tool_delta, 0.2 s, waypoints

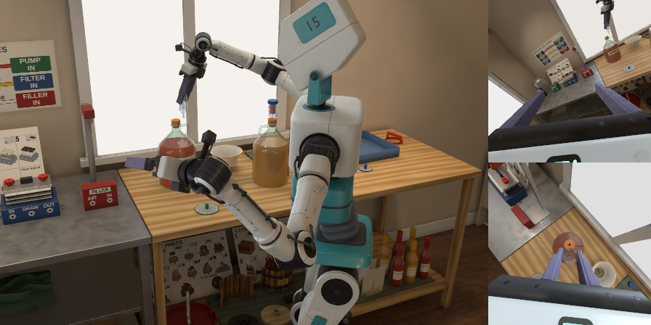R -245 568 2051, -35 92 16, 41 0 91, 33. L -212 498 1170, -59 27 77, 79 41 46, 128. Base. Camera 950, 0 38 92, 100 -1 0

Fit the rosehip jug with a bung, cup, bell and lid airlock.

R526500514500501500488 L500500500 B500500500
